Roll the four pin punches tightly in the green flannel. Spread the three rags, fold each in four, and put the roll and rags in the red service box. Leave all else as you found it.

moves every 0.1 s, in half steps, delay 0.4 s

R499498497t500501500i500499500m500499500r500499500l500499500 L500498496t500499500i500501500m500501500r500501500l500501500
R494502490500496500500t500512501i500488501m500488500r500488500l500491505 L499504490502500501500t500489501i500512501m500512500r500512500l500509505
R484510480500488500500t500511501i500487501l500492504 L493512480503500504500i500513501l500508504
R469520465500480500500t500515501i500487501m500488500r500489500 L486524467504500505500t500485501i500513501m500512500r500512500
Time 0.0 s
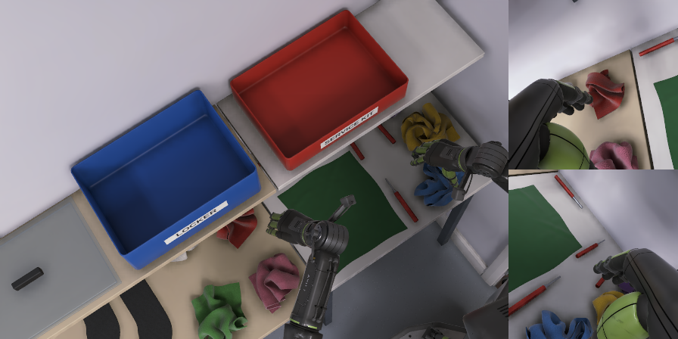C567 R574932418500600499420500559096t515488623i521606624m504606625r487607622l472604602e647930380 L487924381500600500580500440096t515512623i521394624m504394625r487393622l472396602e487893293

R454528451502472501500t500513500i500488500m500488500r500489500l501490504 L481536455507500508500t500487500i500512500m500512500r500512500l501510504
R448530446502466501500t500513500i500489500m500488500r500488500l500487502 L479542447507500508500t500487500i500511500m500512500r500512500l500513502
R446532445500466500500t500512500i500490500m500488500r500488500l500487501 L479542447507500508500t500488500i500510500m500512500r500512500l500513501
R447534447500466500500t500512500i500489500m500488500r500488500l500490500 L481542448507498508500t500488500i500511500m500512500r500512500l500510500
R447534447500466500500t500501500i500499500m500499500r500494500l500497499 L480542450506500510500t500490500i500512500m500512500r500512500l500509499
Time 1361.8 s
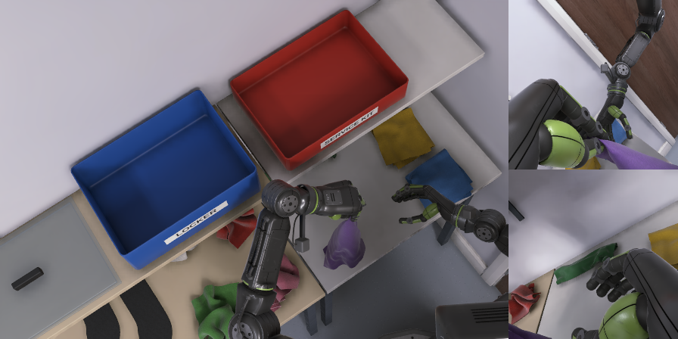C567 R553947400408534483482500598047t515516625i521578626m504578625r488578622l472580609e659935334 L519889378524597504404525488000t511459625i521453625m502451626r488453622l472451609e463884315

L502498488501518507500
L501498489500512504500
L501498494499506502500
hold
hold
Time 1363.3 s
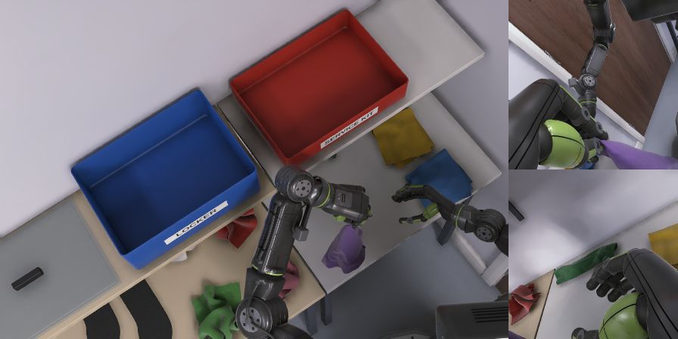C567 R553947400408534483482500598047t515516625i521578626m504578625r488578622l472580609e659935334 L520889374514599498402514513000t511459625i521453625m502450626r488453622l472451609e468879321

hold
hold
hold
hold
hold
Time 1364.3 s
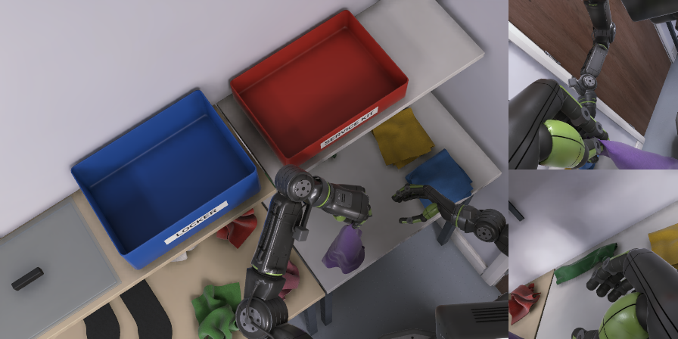C567 R553947400408534483482500598047t515516625i521578626m504578625r488578622l472580609e659935334 L520889374514599498402514513000t511459625i521453625m502450626r488453622l472451609e468879321

hold
hold
hold
hold
hold
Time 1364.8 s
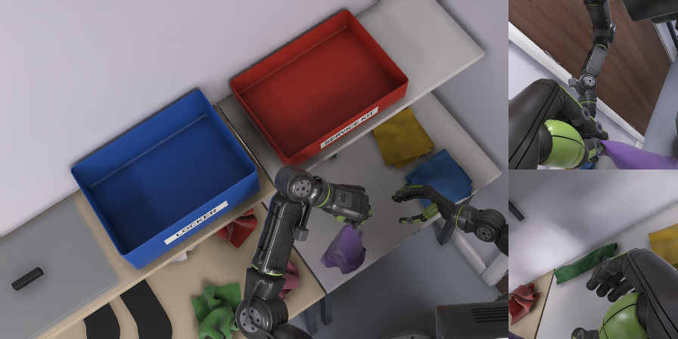C567 R553947400408534483482500598047t515516625i521578626m504578625r488578622l472580609e659935334 L520889374514599498402514513000t511459625i521453625m502450626r488453622l472451609e468879321

hold
R493492487499500502500t500506500i500495500m500495500r500495500l500496500
R488486477500500504500i500494500
R484478468500500504500m500495500r500495500l500496500
R480474459500498504500t501508498i500496499m500498499l500497500
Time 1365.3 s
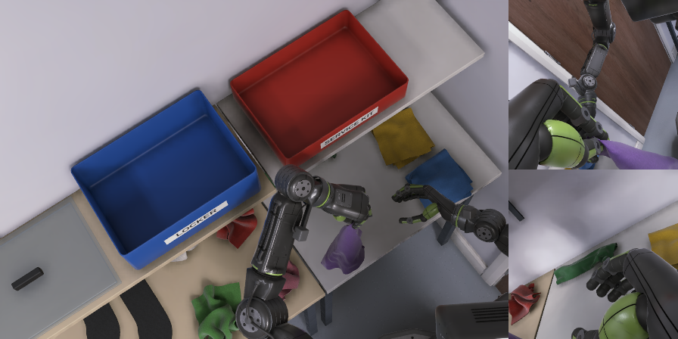C567 R553947400408534483482500598047t515516625i521578626m504578625r488578622l472580609e659935334 L520889374514599498402514513000t511459625i521453625m502450626r488453622l472451609e468879321

R477472455499498506500t500501500i500499500m500499500
R476472457499496506500
R475472459498492508500
R474472460498488508500
R471472461498482508500
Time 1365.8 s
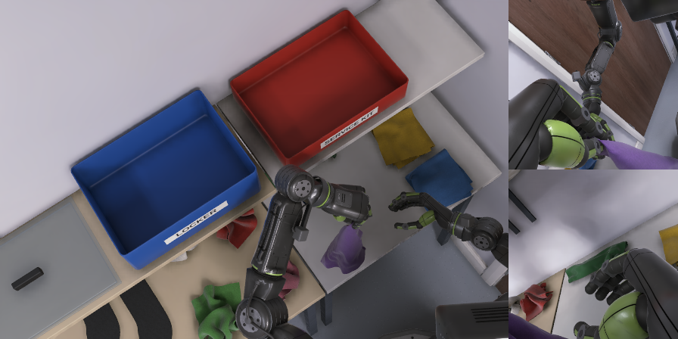C567 R549942392406531482481500598032t515525624i521571625m504572625r488572622l472575609e656937329 L520889374514599498402514513000t511459625i521453625m502450626r488453622l472451609e468879321

R472472464498478508500
R477478471499480506500
R485482478500484504500
R493490487
hold
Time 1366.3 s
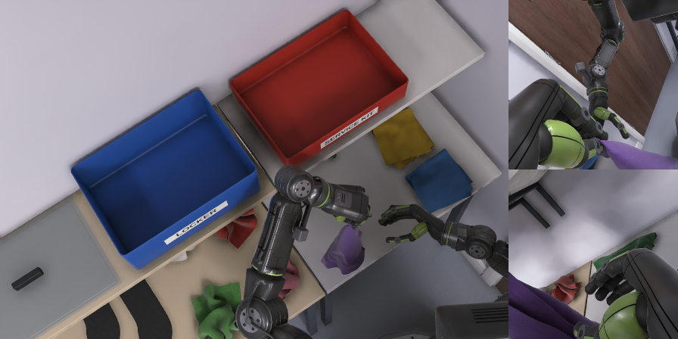C567 R541934381407523471470500595034t515522625i521571626m504572625r488572622l472575609e653939327 L520889374514599498402514513000t511459625i521453625m502450626r488453622l472451609e468879321

R499498497
hold
hold
R497498494498496503500
R492500489497494505500
R488500484496490507500
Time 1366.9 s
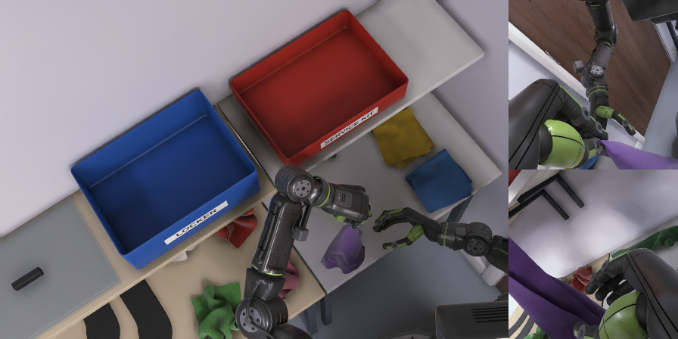C567 R539931377410521463462500592034t515522625i521571626m504572625r488572622l472575609e655937334 L520889374514599498402514513000t511459625i521453625m502450626r488453622l472451609e468879321

R485500482495490509500
R485502482495490509500
R486502481495490509500e505488537
R485502482496492507500e500492530
R482502483497494505500e492500518
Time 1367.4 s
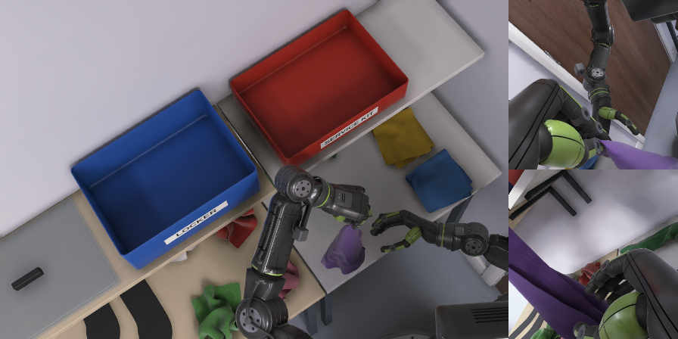C567 R537931375411515457457500590034t515522625i521571626m504572625r488572622l472575609e656936338 L520889374514599498402514513000t511459625i521453625m502450626r488453622l472451609e468879321

R483502481498494503500e488506509
R483500481501494503500
R483500481499494502500
R483500481
R485500485500496500500
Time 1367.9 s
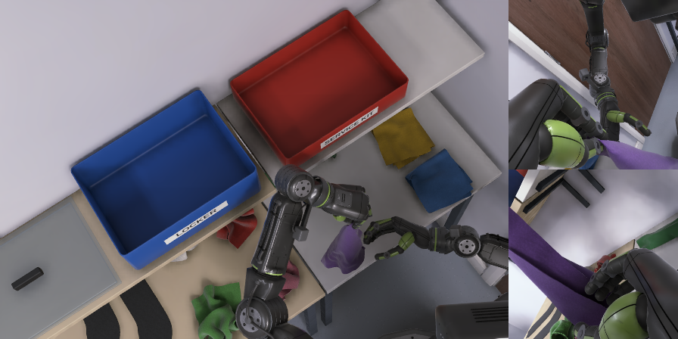C567 R532932371414508450450501587034t515522625i521571626m504572625r488572622l472575609e656934345 L520889374514599498402514513000t511459625i521453625m502450626r488453622l472451609e468879321

R490500490
R495500493
hold
hold
hold
